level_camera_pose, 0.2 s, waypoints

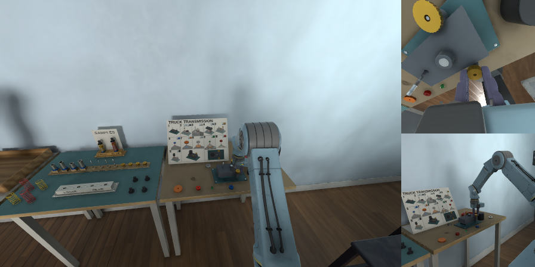R 206 609 616, 0 100 0, 96 0 -26, 23. Camera 1488, 0 51 86, 100 0 0
R551652404500600500596500474023

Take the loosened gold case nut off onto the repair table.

R552652403500600500598500521000
